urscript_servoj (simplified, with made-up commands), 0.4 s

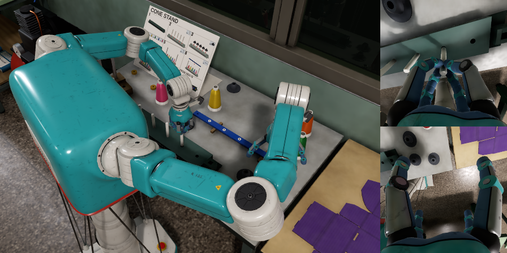R joints 80 95 -64 112 -71 96 -7, 379 -417 341, -1 0 -100, -72 -69 1, 126, tips 0 -73 123, 72 0 123, 0 72 123, -72 0 123. L joints 76 19 -77 101 -105 88 49, 345 -8 121, 1 1 -100, 67 -74 0, 5, tips 0 9 123, 10 0 123, 0 -9 123, -9 0 123. Torso joints 499. Base. Camera -171 -786 1116, 40 56 -72, 81 -59 -1
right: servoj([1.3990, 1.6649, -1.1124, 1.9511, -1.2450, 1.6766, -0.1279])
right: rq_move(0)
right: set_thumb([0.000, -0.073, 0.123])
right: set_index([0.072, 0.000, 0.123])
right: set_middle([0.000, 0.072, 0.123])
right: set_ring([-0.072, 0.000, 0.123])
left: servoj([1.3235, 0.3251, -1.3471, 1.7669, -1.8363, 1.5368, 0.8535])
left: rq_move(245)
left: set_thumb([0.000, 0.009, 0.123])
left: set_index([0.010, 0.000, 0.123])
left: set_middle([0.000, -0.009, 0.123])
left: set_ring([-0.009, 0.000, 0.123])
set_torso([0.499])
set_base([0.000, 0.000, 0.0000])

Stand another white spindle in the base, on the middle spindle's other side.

right: servoj([1.3992, 1.6635, -1.1126, 1.9496, -1.2453, 1.6772, -0.1280])
left: servoj([1.3073, 0.3182, -1.3640, 1.7532, -1.8564, 1.5210, 0.8470])
left: rq_move(255)
left: set_thumb([0.001, -0.013, 0.107])
left: set_index([-0.016, -0.002, 0.104])
left: set_middle([0.003, 0.024, 0.094])
left: set_ring([0.023, -0.001, 0.097])
